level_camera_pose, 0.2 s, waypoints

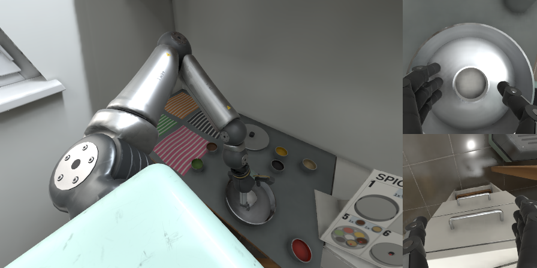R 527 582 -181, 0 100 0, -71 0 71, 126, tips 0 -75 145, 23 74 147, 0 74 147, -23 74 147. L 190 554 179, 39 90 -19, -42 0 -91, 82, tips 0 51 145, 23 -51 147, 0 -48 147, -23 -51 147. Base. Head 45 48. Camera 1389, 0 74 67, 100 0 0
R632646205500600500429500571126t500500500i500500500m500500500r500500500 L548639295539590481458500409082t500500500i500500500m500500500r500500500 B500500500 E500500

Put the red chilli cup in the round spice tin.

L548629295539590481458500409081t500501500
